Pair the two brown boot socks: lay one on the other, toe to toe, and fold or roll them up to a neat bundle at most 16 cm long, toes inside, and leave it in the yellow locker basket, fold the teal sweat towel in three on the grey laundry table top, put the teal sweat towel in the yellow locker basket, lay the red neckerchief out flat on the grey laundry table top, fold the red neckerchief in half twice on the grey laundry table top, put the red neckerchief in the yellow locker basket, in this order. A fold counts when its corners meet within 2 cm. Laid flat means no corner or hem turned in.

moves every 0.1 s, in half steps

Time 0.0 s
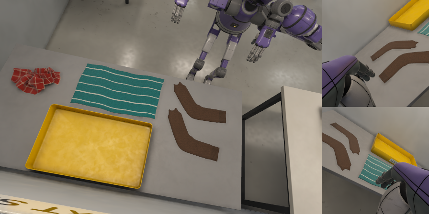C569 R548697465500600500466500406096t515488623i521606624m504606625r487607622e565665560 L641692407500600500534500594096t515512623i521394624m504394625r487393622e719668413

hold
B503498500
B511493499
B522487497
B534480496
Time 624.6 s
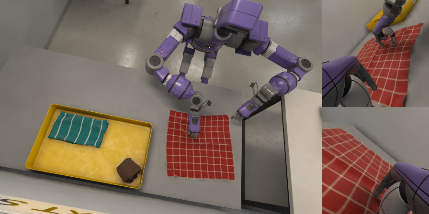C569 R574765311500598483500483402021t516522624i515573625m506544575r490540566e513713389 L638750335492599492573511567021t515479624i515428625m506457574r490460566e722708396

Rt500496500 L503480501511490490500
L502492499503496496500
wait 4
Rt499496501 L499502498
hold
hold
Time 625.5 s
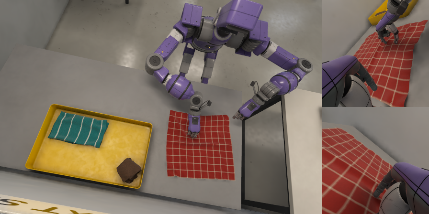C569 R574765311500598482500482402022t515522624i515573625m506544575r490540566e513713389 L638748336496600496570506571021t515479624i515428625m506457574r490460566e721707394

L499500498
hold
Rt499496501
R498500501t499494501i500501500 L498498487502494499500t500502500i500498500
R498486501 L494496467503484496500
R496464500 L489492438503468496500
R492442497500500500500t500501500 L487490412504452496500
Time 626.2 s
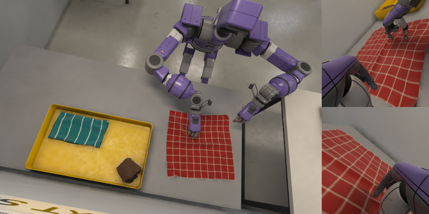C569 R574761311500598483500483402027t514516625i515573625m506544575r490540566e513712389 L637747329498600498561503579024t515480624i515426625m506457574r490460566e717708388

R470440489504502500500t501503499e489460505 L485492400504446496500
R432454476513504500500e480462514 L483498401503448496500
R400468466518506500500e478472518 L483504410501452497500
R389478462518506500500e481480516 L485508418500456500500
R401484467515506499500 L488510432497464499500
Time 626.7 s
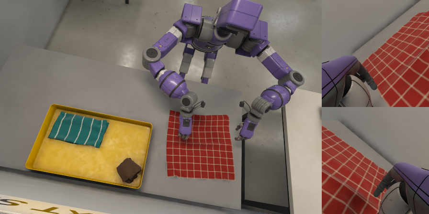C569 R555750305499600494496494400024t515519624i515574625m506544575r490540566e508704392 L633747304500600501520499598024t515480624i515426625m506457574r490460566e700707371

R426488477513506498500 L493506450497474499500
R452492484509504500500 L495504469497482499500
R481496494 L498502487
hold
hold
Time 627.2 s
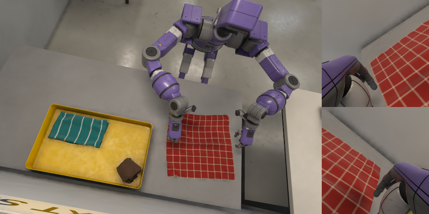C569 R544748302500600501494501400024t515519624i515574625m506544575r490540566e508703392 L632748297501600500507500600024t515480624i515426625m506457574r490460566e693708367

hold
hold
R497516495 L498516496501498502500e497502499
R495532487500502500500 L498534492501496502500e494504496
R492554479500504500500 L496558488502494499500e488518495
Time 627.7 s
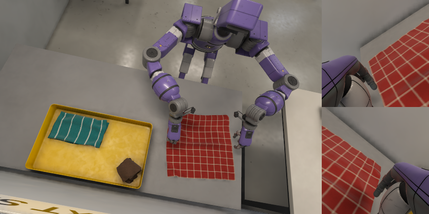C569 R543753300500600500493500400024t515519624i515574625m506544575r490540566e509704392 L632752296500600501505499600024t515480624i515426625m506457574r490460566e693708367

R491568478500504500500 L495570487502494499500
R494564483500504500500 L497566490
R497550490 L497550495500498500500
R498532496 L500534500
R498522501 L500522500498498501500
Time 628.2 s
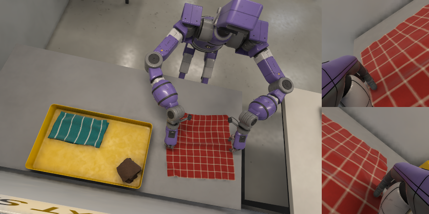C569 R542766297500600501491501400024t515519624i515573625m506544575r490540566e512711389 L631766294500600501502499600024t515480624i515426625m506457574r490460566e690715366

hold
hold
hold
R500510500t500502500i500498500 Lt500497500i499501501
Rt500504500i500495500 L500510500t500495500i499503500
Li500504500
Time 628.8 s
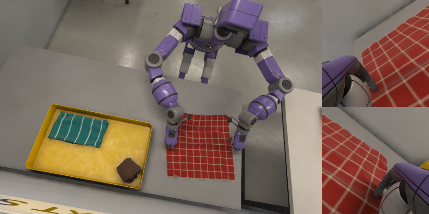C569 R542766297500600500490500400022t515521624i515573626m506544575r490540566e512712389 L631766294500600500501500600020t515477624i514427625m506457574r490460566e690715366

Rt500504500i500495500 Lt500496500i500505500
Rt500504500i500494500 Lt500496500
Rt500504500i500494500 Lt500496500i500504500
Rt500504500i500493499 Lt500496500i500505500
R499512503t500504500i500492499 L501512502t500496500
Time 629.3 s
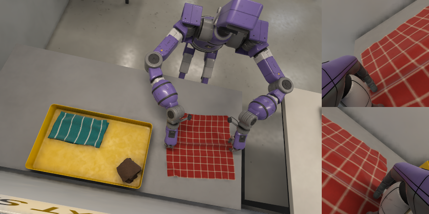C569 R542766297500600500490500400015t515526624i515568626m506544575r490540566e512712389 L631766294500600500501500600013t515472624i514431625m506457574r490460566e690715366

Rt500504500 Lt500496500i500505500
Ri501495500 Lt501496500i501506500
Rt500504500i501496500 L501512502504502500500t500496500
Rt500504500i501495500 Li501506500
Rt500504500i500495500 Lt500496500i501506500
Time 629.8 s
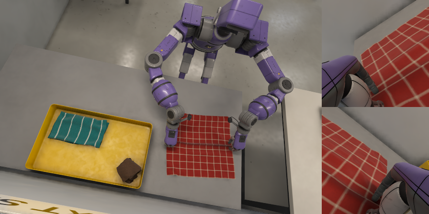C569 R542766297500600500490500400007t515531624i516562626m506544575r490540566e512711389 L631766294499600500502500600005t515467624i515437626m506457574r490460566e690715366

Rt500504500i500494500 Lt500496500i501506500
Rt500504500i501494500 Lt500496500i501506500
Rt500504500i501492499 Lt500496500i501506500
R499512503t500504500i501491499 Lt500496500i501506500
Rt500504500i501491499 L501512502t500496500i501506500
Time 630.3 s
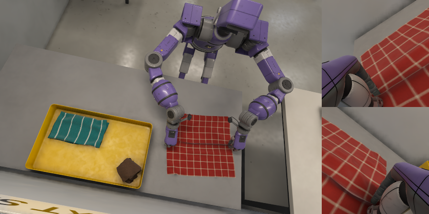C569 R542766297500600499490500400000t515537624i516556626m506544575r490540566e512712389 L631766294499600500502500600000t515461624i517445626m506457574r490460566e691715366

Rt500505500i501493499 Lt500496500i501506499
Rt500505500i501492498 Lt500494500i500502499
Rt500501500i501496499 L501510502t500493499
Rt501510496i503486495m500500498r500500498 L501512502t500496499i500504499
Rt502519492i504477490m500500497r500500497 Lt501489496i502514496m500500499r500500499
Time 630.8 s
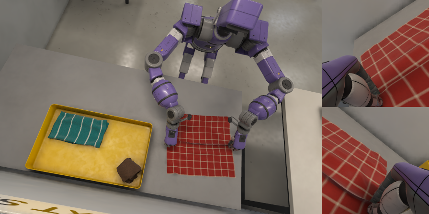C569 R542766297500600500490500400000t516539624i518553626m506544574r490540565e512711389 L631766294499600501502499600000t515460625i516445626m506457574r490460566e690715366

Rt503525489i505472486m500500497r500500497 Lt502480491i504523491m500500497r500500497
Rt502525489m500500497r500500497 Lt503473488i505529487
Rm500500497r500500497 Lm500500497r500500497
Ri505473487m500500497r500500497 Li505527487m500500497r500500497
Rm500500497r500500497 Lm500500497
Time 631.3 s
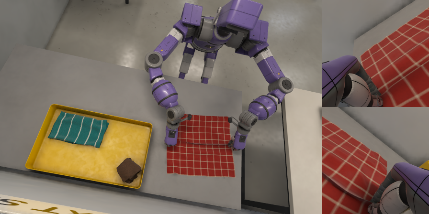C569 R542766297500600500491500400000t515540624i516552626m506544569r490540561e512712389 L631766294499600501502499600000t515460625i517448626m506457570r490460562e690715366

Rm500500497r500501497 Lm500500497r500500497
Rm500500497r500501497 Lm500500497
R498506501m500500497 L503504501m500500497r500499497
R498486501m500500497r500501498 L503486501m500500497
R498458501m500501498 L500458500m500500497r500499498
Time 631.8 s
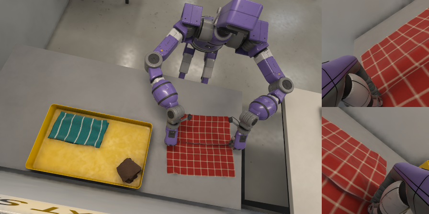C569 R542764297500600501490501400000t515539624i517552626m506544564r490542556e512711390 L631764294500600502502498600000t515460625i517447626m506456565r490459558e691715366

R500420500m500501498r500501499 L499420498497500499500m500499498r500499498
R498398501497502499500 L498398496496502500500
R496388502494504501500r500501500e492448506 L495390491494504501500m500499499r500499499e496450496
R496390504489504501500e488446513 L489390483489508501500
R495390507483506502500 L486390476484512499500
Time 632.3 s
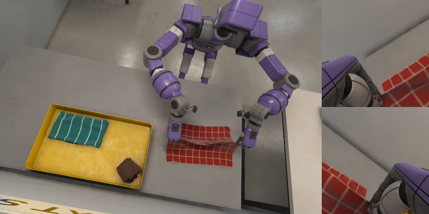C569 R541737298500600494488494401000t515539624i517552626m506545562r490543556e510700391 L629736291499600495507505600000t515460625i517448626m506455563r490457556e690704365

R492396502479506504500 L483396466478514500500
R488408486471506506500 L483408448470514502500
R487424462464506505500 L482424429464512505500
R484454434461504506500 L481454413460508505500
R483474412459502507500e521510480 L479474401456504506500e469512487
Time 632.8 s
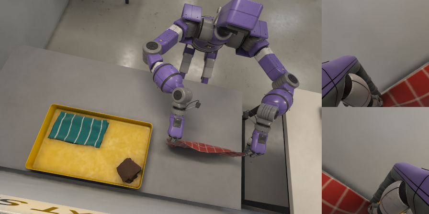C569 R537717287494594465484465408000t515539624i517552626m506545562r490543556e509695393 L624716273495594466516535592000t515460625i517448626m506455563r490457556e684699363

R482490402457502508500e531520473 L481492395454502507500e462518483
R483496403459500507500e537526468 L484498403457500508500
R488502423467500506500 L487502426467500506500
R493504450477500503500 L491502451478500505500
R495504476487500502500 L496504475487500502500
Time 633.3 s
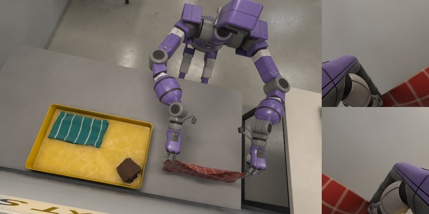C569 R534715267490581442486441420000t515539624i517552626m506545562r490543556e517700386 L621715253490581442514559579000t515460625i517448626m506455563r490457556e674704359

R498500492
L500502500
hold
hold
hold
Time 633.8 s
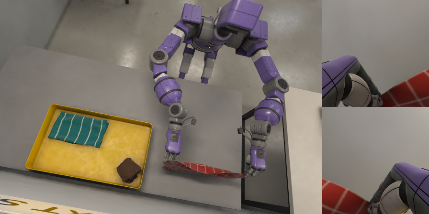C569 R534715266489579440486439422000t515539624i517552626m506545562r490543556e518701385 L621715252490579440514561578000t515460625i517448626m506455563r490457556e673704359

hold
hold
hold
hold
hold
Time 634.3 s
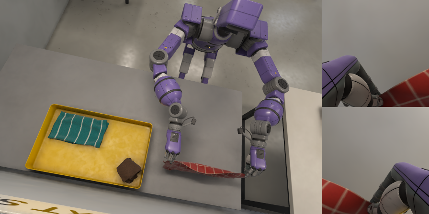C569 R534715266489579440486439422000t515539624i517552626m506545562r490543556e518701385 L621715252490579440514561578000t515460625i516448626m506455563r490457556e673704359

hold
hold
hold
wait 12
R501502502 L501502502
R503514514502500499500 L502514513501500502500
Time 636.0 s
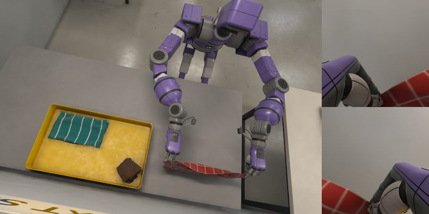C569 R534715266489579440486439422000t515539624i517552626m506545562r490543556e518701385 L621715252490579440514561578000t515460625i516447626m506455563r490457556e674705359

R505528531504500498500 L506528529505500502500
R509540558512500496500 L510540555513500500500
R516544580519498497500e448504540 L513544579519500497500
R517544595523498497500e447498545 L516542593523500497500
R518542601527500495500e454496541 L516542602525500496500
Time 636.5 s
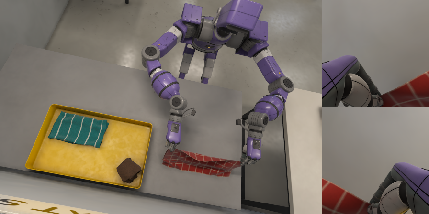C569 R536724281491585448486447416000t515539624i517552626m506545562r490543556e506703394 L623724265491585448514553584000t515460625i516447626m506455563r490457556e687709364

R517542597527500495500e460500540 L515542600527500495500
R517548597527500495500e465500538 L516550597527500495500
R516554593527500495500e469502536 L515556591527500495500
R517562590525500496500e475508531 L514562589525500496500
R515566587525500496500e477512530 L515566587525500496500
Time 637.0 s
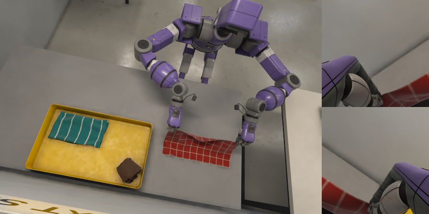C569 R541739309495595469484469406000t515539624i517552626m506545562r490543556e497704404 L627739294494595469515531594000t515459625i516447626m506455563r490457556e699711371

R515568587524500495500e480514528 L515568587525502496500
R515568587524500495500e482516527 L515570587525502496500
R514568585523500497500e482518527 L514566585522500495500
R515562578519500497500e487516522 L511562580521500496500
R512552568516500496500e487514522 L510552569516500496500
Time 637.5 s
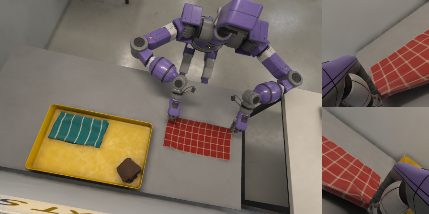C569 R545757332498599488483488402000t515539624i517552626m506545562r490543556e492709411 L631757317497599488517512598000t515459625i516447626m506455563r490457556e707714377

R508538552513500498500e490506516 L508538552513500498500
R506528538511500499500e496508509 L506528538508500498500
R506518526e496506506 L505520527506500499500
R505516522506500499500 L505516522506500499500
R503510514 L503510514
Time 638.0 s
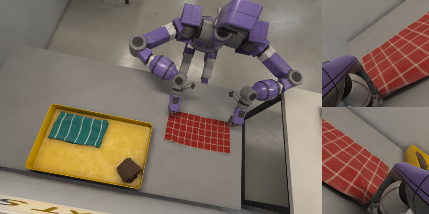C569 R547764343499600496483496402000t515540624i517552626m506545562r490543556e491711414 L633764328498600496517505599000t515459625i516446626m506455563r490457556e710716380

hold
hold
R500500500
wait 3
L500498500
hold
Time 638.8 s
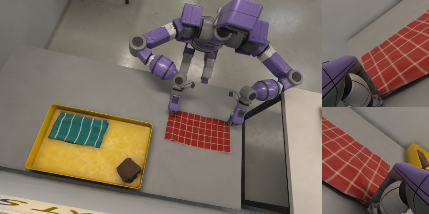C569 R547764343500600497483497402000t515540624i517552626m506545562r490543556e491711414 L633764328499600496517504599000t515459625i516446626m506455563r490457556e710716381

hold
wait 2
R500496500508500498500 L500496500510500497500
R501492502517500498500t502516493i503483492m500500502r500499501 L501494502518500495500t502484493i503518492m500500502r500500502
R502492504519500497500t500493500i499507500m500499506r500498506 L499494503518500495500t501507499i500492500m500501506r500501505
R501496506514498497500t500473501i499525501m500499510r500499507 L501496506514500497500t500523501i497475500m500501510r500502508
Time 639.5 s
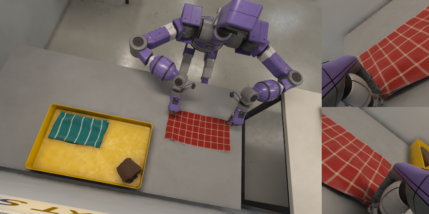C569 R548763344501600506483506402000t515539624i517553626m506544565r490542558e491709413 L633763329501600506517494598000t516459624i521446626m506456565r490458558e708715379

R501498511513498498500t500469500i499530500m500499509r500500507 L501498511513500498500t499531500i494470499m500501509r500500506
R502498513511500499500t500476500i499522500r500499505 L503500514513500498500t499527500i497476499r500501505
R504500516506500499500t500490499i500512498 L502500517t499514499i499490499r500501503e500492500
R503500519i500505499m500500501 L503498519t500505500e507488505
R503500523 L505498522t500501500e509496509
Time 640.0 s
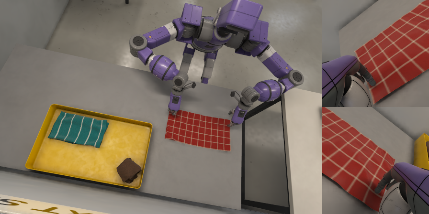C569 R548763348502599513483513402039t515509624i515583625m506543574r490541566e491709413 L634763333502599514517486598040t515491624i515416626m506457574r490460566e708713379

R504500525 L504500525e509500509
R504500525 L504500525
R504498525 L504498525
R505498524 L504498525
R504500525 L505500524
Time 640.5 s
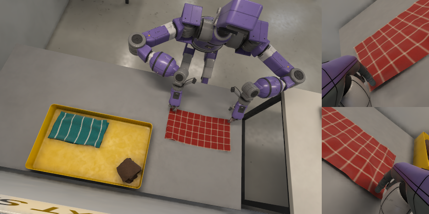C569 R549763355502599513484513402040t515509624i515585625m506543574r490540566e490709416 L635763340502599513517486598040t515491624i515415626m506457574r490460566e711713381

R503500523502502499500 L505500522
R504496521 L504496521
R504476512 L502476513
R504454503500496500500e500474500 L501454502
R509434491498484501500e501466497 L502436486496508500500
